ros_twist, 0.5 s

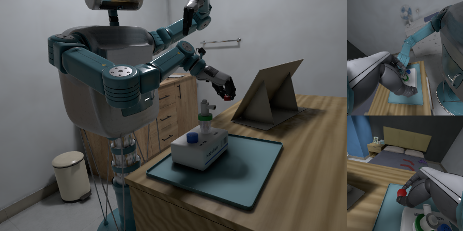R 508 64 201, 16 49 -86, 95 -31 0, 12, tips 15 26 124, 15 62 125, 7 44 64. L 311 135 436, -24 -11 -97, -40 92 0, 41, tips 15 -8 125, 15 -86 126, 6 -43 74. Base. Camera 783 -711 406, -53 79 -31, 84 53 -8

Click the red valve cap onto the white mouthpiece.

right_twist: {linear: {x: -0.106, y: -0.129, z: 0.050}, angular: {x: 0.01, y: -0.01, z: 0.24}}
right_gripper: {position: 0.000}
right_thumb: {thumb_x: 0.000, thumb_y: 0.000, thumb_z: 0.000}
right_index: {index_x: 0.000, index_y: 0.000, index_z: 0.000}
right_middle: {middle_x: 0.000, middle_y: 0.000, middle_z: 0.000}
left_twist: {linear: {x: 0.000, y: 0.000, z: 0.000}, angular: {x: 0.00, y: 0.00, z: 0.00}}
left_gripper: {position: 0.042}
left_thumb: {thumb_x: 0.000, thumb_y: 0.000, thumb_z: 0.000}
left_index: {index_x: 0.000, index_y: 0.000, index_z: 0.000}
left_middle: {middle_x: 0.000, middle_y: 0.000, middle_z: 0.000}
cmd_vel: {linear: {x: 0.000, y: 0.000}, angular: {z: 0.000}}
